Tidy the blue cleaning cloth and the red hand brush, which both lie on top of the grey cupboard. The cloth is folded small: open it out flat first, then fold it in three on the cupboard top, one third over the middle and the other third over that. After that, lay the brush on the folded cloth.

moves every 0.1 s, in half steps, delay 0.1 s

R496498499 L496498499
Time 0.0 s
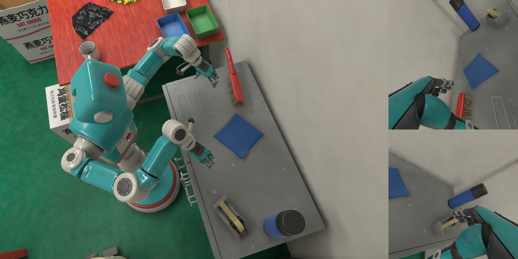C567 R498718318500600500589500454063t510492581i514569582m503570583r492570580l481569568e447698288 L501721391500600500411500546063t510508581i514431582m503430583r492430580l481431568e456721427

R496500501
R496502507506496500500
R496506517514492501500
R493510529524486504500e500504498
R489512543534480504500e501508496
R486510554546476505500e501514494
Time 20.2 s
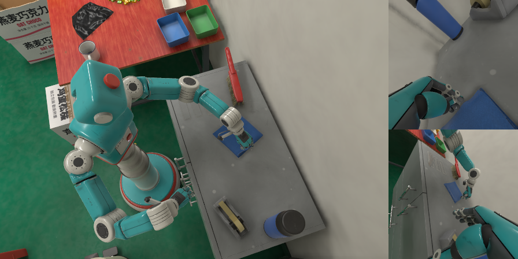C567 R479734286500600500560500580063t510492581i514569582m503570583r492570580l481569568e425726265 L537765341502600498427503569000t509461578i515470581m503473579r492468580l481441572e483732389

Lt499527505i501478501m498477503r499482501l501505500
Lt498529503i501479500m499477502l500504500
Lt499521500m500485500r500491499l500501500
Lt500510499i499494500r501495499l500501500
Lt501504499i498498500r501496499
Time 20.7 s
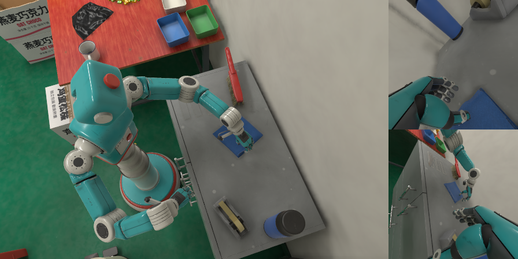C567 R479734286500600500560500580063t510492581i514569582m503570583r492570580l481569568e425726265 L537765341502600498427503569032t508490583i517447582m502448582r491450581l481444572e483732389

hold
Lt501500500
Li499501501
Lt501499500m501500501
hold
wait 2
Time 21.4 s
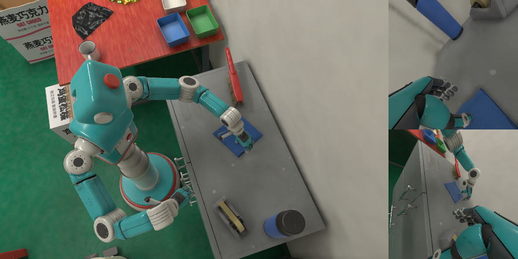C567 R479734286500600500560500580063t510492581i514569582m503570583r492570580l481569568e425726265 L537765341502600498427503569034t510491582i514447583m503447583r492447580l482446572e483732389

L493504496497502497500
L488512491493504494500
L484516490493506494500
L484518492493506494500
L487520495495504495500
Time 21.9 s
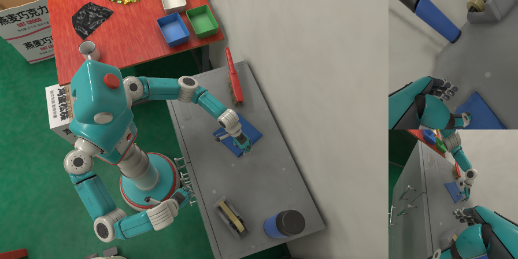C567 R479734286500600500560500580063t510492581i514569582m503570583r492570580l481569568e425726265 L535768339505600494430508571034t510491582i514447583m503447583r492447580l482446572e482734390

L493520496
L494522499
L496520499
L496512501
L496504501
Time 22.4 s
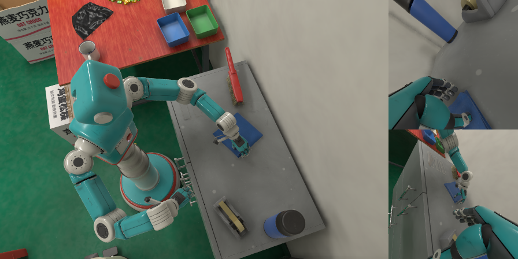C567 R479734286500600500560500580063t510492581i514569582m503570583r492570580l481569568e425726265 L535774338507599492431511571034t510491582i514447583m503447583r492447580l482446572e480737390

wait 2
Lt500495500i500505500m500505500r500505500l500505500
hold
Li500506500m500506500r500505500
Lt500495500i500506500m500506500r500505500l500505500
Lt500495500i500506500m500506500r500505500
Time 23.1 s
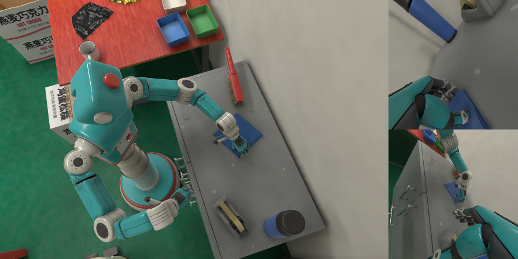C567 R479734286500600500560500580063t510492581i514569582m503570583r492570580l481569568e425726265 L534774338507599492431510571025t510487582i514452583m503452583r492451580l482450572e480737390

Lt500495500i500507500m500506500r500504500l500505500
Lt500495500i500507500m500506500r500504500l500505500
Lt500495500i500507500m500506500r500504500l500505500
Lt500494499i500508499m500506499r500504500l500506500
Lt500493500i500508499m500506500r500505500l500506500
